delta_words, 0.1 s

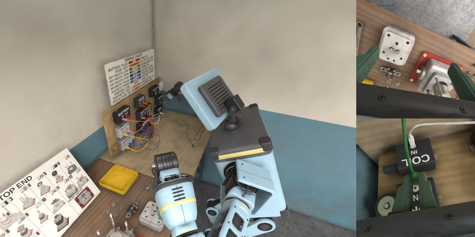R -89 706 1436, -55 81 21, -37 -1 -93, 11. L -25 642 426, 0 100 0, -19 0 -98, 110. Base. Camera 870, 2 52 85, 100 -4 0

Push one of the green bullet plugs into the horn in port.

R left 2 up 1 away 5 tipaway 0 close 11 L right 0 B500500500
